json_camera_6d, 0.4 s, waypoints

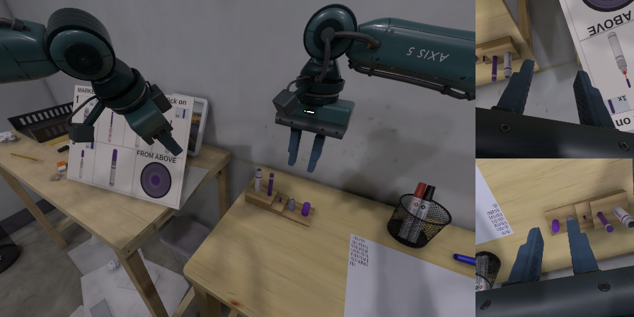R 124 6 386, 0 84 55, -83 -31 46, 27. L -140 -35 416, 21 47 86, -58 -65 49, 44. Base. Camera 440, 0 -83 -55
{"right": {"position": [0.124, 0.006, 0.386], "rotation": [-0.555, 0.456, -0.696, -0.832, -0.306, 0.462], "gripper": 0.027}, "left": {"position": [-0.140, -0.035, 0.416], "rotation": [-0.785, 0.604, -0.140, -0.584, -0.645, 0.492], "gripper": 0.044}, "base": [0.000, 0.000, 0.000]}

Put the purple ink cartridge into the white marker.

{"right": {"position": [0.116, -0.014, 0.404], "rotation": [-0.809, 0.324, -0.490, -0.588, -0.451, 0.672], "gripper": 0.027}, "left": {"position": [-0.099, -0.032, 0.450], "rotation": [-0.947, 0.119, 0.297, -0.047, -0.970, 0.240], "gripper": 0.044}, "base": [0.000, 0.000, 0.000]}
